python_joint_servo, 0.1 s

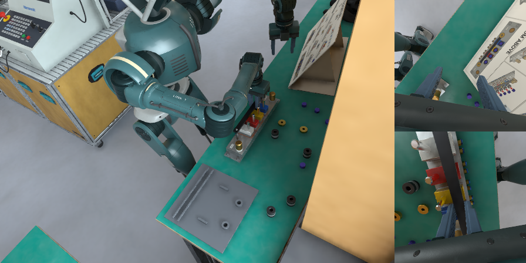R joints 81 1 -97 99 -100 85 14, 330 81 94, 0 0 -100, -100 8 0, 17. L joints 118 80 -122 125 -89 83 -21, 349 339 167, 0 0 -100, 90 43 0, 64. Torso joints 389. Base. Camera 670 -676 961, -43 48 -76, 86 49 -17
right.servo_j([1.414, 0.026, -1.690, 1.736, -1.751, 1.475, 0.236])
right.gripper.move(0.017)
left.servo_j([2.055, 1.390, -2.130, 2.177, -1.549, 1.454, -0.368])
left.gripper.move(0.064)
torso.move(0.389)
base.move(0.000, 0.000, 0.000)

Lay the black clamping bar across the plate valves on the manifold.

right.servo_j([1.378, 0.036, -1.658, 1.643, -1.651, 1.480, 0.122])
right.gripper.move(0.009)
left.servo_j([2.054, 1.388, -2.130, 2.176, -1.549, 1.454, -0.368])
